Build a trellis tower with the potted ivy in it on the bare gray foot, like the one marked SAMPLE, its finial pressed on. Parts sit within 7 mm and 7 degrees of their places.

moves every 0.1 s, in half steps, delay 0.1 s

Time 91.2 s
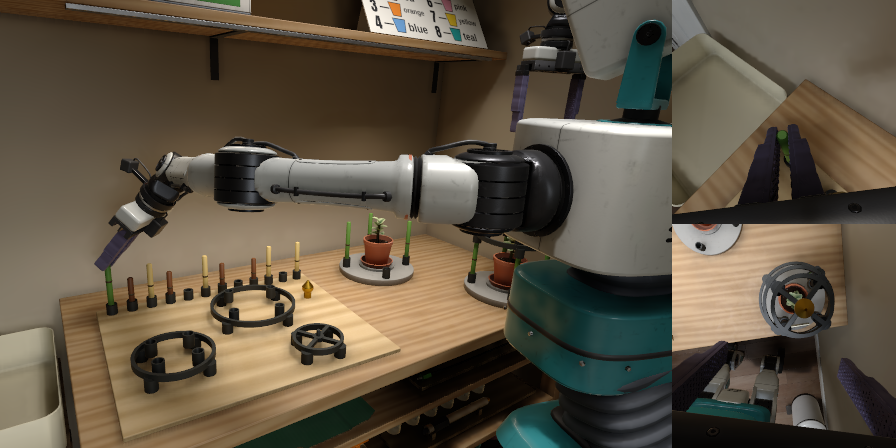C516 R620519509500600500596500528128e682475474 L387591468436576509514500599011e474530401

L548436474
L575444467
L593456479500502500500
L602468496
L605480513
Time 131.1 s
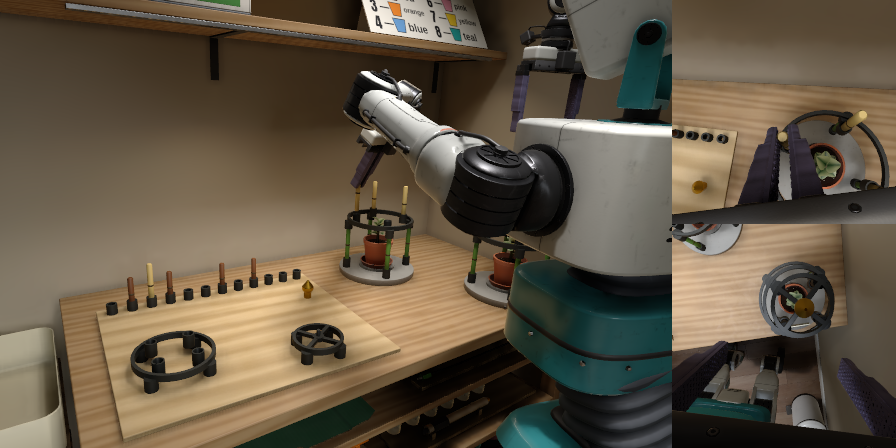C516 R620519509500600500596500528128e682475474 L520561548464587534570500572011e519505454

L500510500503500500500
L500516500
L501520499500500500500
L501522499
L500522500
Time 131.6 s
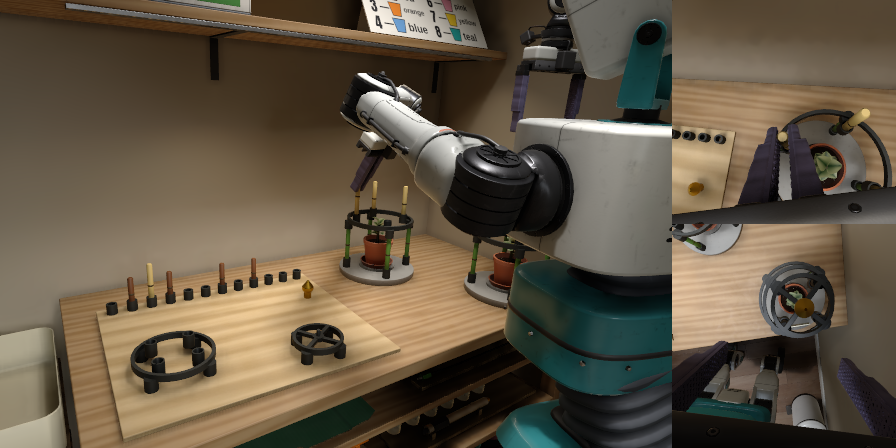C516 R620519509500600500596500528128e682475474 L520566548464586535570500572011e518507454

L500520500
L500516500
L500510500
hold
hold
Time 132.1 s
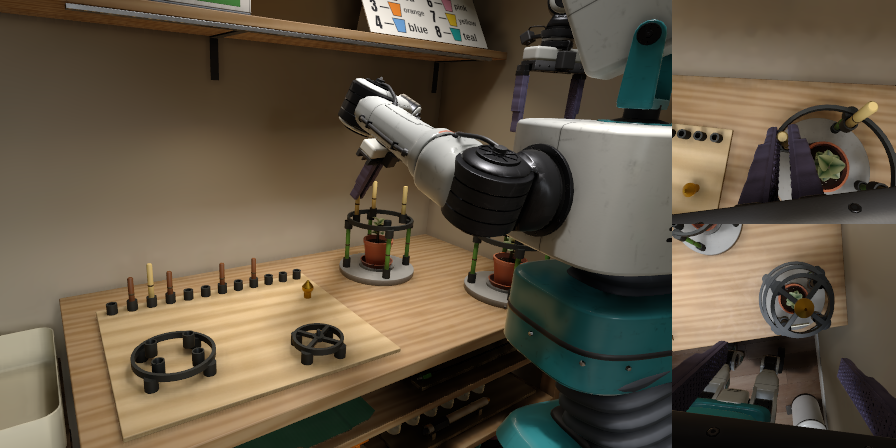C516 R620519509500600500596500528128e682475474 L520569548464586535570500572011e518508454

hold
hold
hold
L500500500500500500515
hold
hold
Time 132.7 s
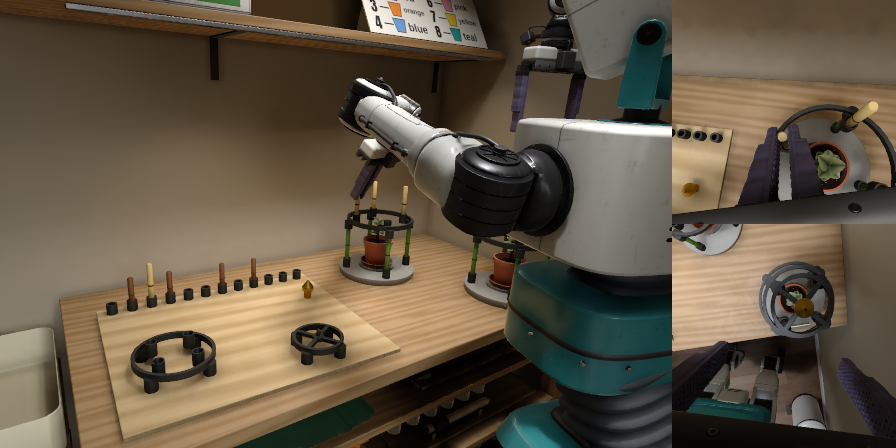C516 R620519509500600500596500528128e682475474 L520569548464586535570500572011e517508454

hold
hold
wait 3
L501486499
L504468496
L507448493
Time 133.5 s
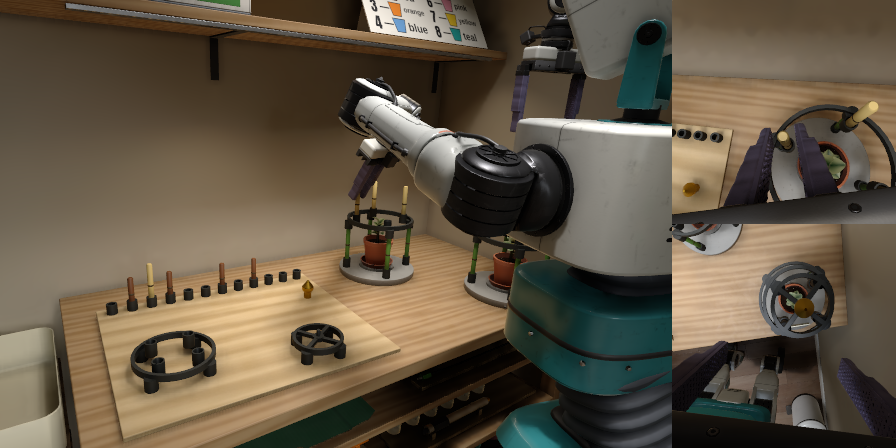C516 R620519509500600500596500528128e682475474 L520567548464586535570500572026e518507454

L511434486500498500500
L518430462501492501500
L522434438501486504504
L496448421501482504500
L465466416503480503500e453462448
